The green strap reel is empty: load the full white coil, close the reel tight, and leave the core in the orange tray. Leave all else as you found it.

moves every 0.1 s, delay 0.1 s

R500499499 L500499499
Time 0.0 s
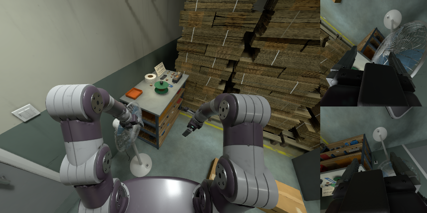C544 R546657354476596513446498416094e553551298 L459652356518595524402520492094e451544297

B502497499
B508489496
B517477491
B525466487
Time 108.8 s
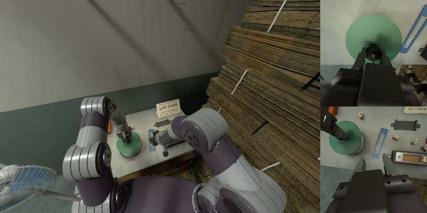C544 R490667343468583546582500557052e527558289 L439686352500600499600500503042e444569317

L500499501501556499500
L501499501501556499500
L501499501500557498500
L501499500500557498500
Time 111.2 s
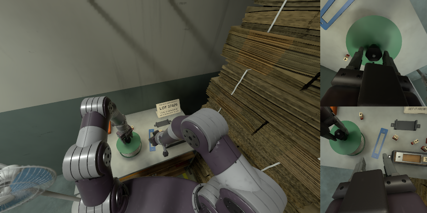C544 R490667343468583546582500557052e527558289 L440687352500600500447500415058e444569317

L501499499500446500500
L501499499500446501500
L501499499500447501500
L501499499500447500500
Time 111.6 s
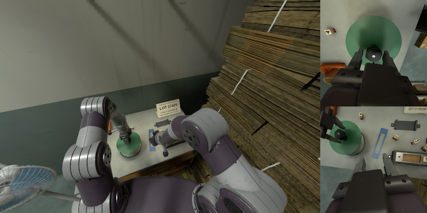C544 R490667343468583546582500557052e527558289 L440687352500600500523500403058e444569317

L501499499500446500500
L500499499500446500500
L500499499499446501500
L501499499499446500500
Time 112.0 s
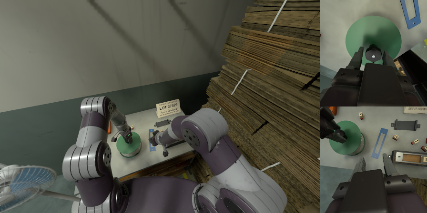C544 R490667343468583546582500557052e527558289 L440687352500600500585500447058e444569317

L501499499500446500500
L501499499500447501500
L500499499500447501500
L501499499500446500500
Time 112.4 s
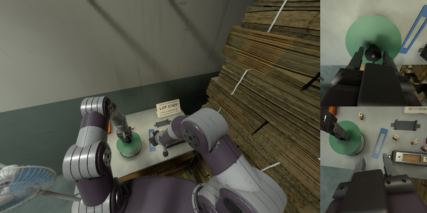C544 R490667343468583546582500557052e527558289 L440687352500600500597500523058e444569317

L501499499500446500500
L501499499500446501500
L500499499500446501500
L501499499500447500500
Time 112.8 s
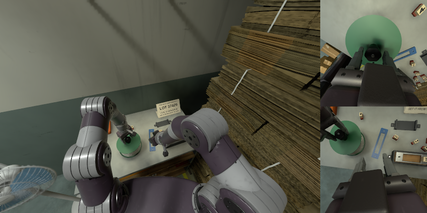C544 R490667343468583546582500557052e527558289 L440687352500600500552500585058e445569317

L501499499500447500500
L500499499500446501500
L500499499500446501500
L501499499500446501500
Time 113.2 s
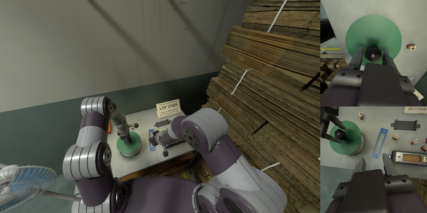C544 R490667343468583546582500557052e527558289 L439687352500600500477500597058e444569317

L501499499500448501500
L501499499501459500500
L501499499501472500500
L501499498500485500500
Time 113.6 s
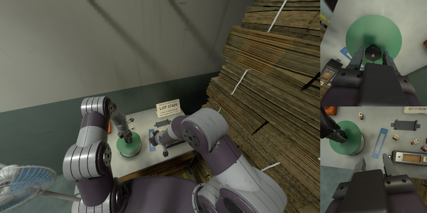C544 R490667343468583546582500557052e527558289 L440687352500600500418500558058e444569317

L501499499500497500460
L500499499500506500460
L500499499500514500460
L500499499500530500490
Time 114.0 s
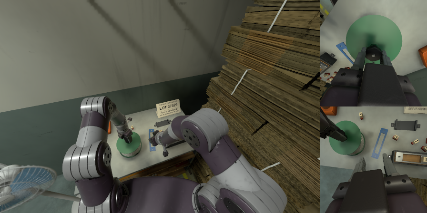C544 R490667343468583546582500557052e527558289 L440687352500600500413500550044e444569317

L500499499500545500490
L500499499500552500490
L500499499500554500500
L500499499500554499500
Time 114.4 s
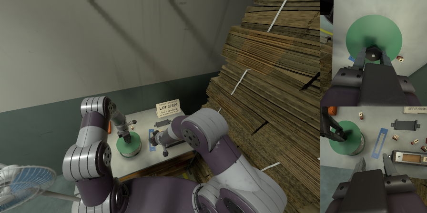C544 R490667343468583546582500557052e527558289 L440687352500600500454500589044e444569317

L500499500500553499500
L500499500500553499500
L500499500501553500500
L500499500501553500500
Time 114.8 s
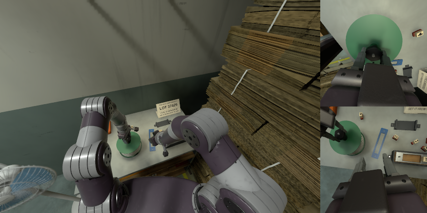C544 R490667343468583546582500557052e527558289 L440687352500600499530500595044e444569317

L500499500501553499500
L500499500501554499500
L500499501501554499500
L500499501501553499500
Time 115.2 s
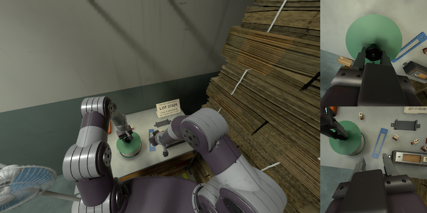C544 R490667343468583546582500557052e527558289 L440687352500600500588501547044e444569317

L500499501500553499500
L501499501500553499500
L501499501500552499500
L501499501500545499500
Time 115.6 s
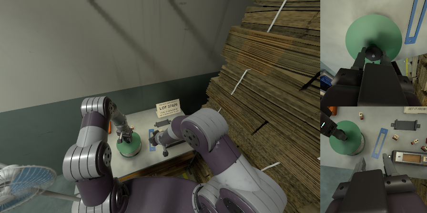C544 R490667343468583546582500557052e527558289 L439687352499600500596501471044e445569317

L501499501500537499500
L501499500500529499500
L501499500500523499500
L501499500500520499500
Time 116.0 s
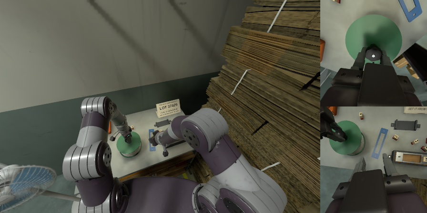C544 R490667343468583546582500557052e527558289 L439687352499600500565501424044e445569317

L501499500500519499500
L501499500499519499500
L501499500499520499500
L501499500499520500500
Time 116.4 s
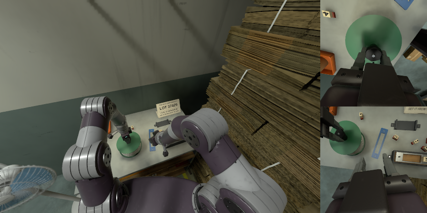C544 R490667343468583546582500557052e527558289 L439687352500600501541501409044e445569317

L501499500500519500500
L501499499500495500500
hold
hold
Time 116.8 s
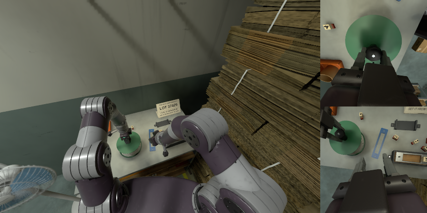C544 R490667343468583546582500557052e527558289 L439687352500600500527500404043e444569317

hold
hold
L501499499500503500500
L501499499500508500500
L501499499500512500500
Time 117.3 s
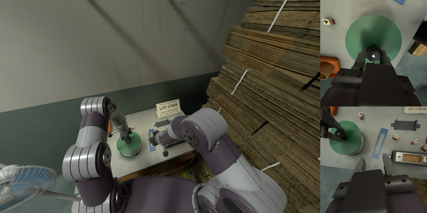C544 R490667343468583546582500557052e527558289 L439687352500600500530500405042e444569317

L500499499500513500500
L500499499500510500500
hold
hold
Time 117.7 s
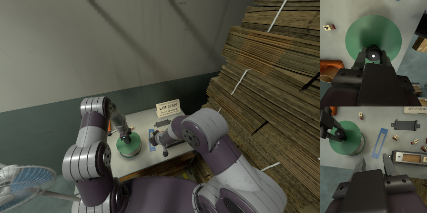C544 R490667343468583546582500557052e527558289 L439687352500600500520500402042e444569317

L501499499500504500528
hold
hold
hold
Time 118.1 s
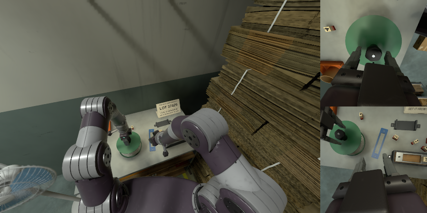C544 R490667343468583546582500557052e527558289 L439687352500600500518500402070e444569317

hold
L500498499
L500496499
L501490499
L500481499501499500500
